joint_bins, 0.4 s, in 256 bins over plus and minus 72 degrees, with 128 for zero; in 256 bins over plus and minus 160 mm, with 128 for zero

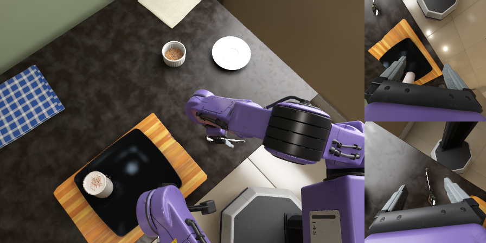R joints 141 -10 -22 119 35 -66 -11, 321 -341 89, -49 1 -87, 3 100 0, 94. L joints 142 -10 45 74 5 -86 74, 485 -66 262, 0 0 -100, 0 100 0, 94. Torso joints 681. Camera 449 -56 998, 3 -32 -95, -100 -8 0

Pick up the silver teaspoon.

127 129 128 127 128 127 129 255 128 128 128 128 128 128 128 255 128
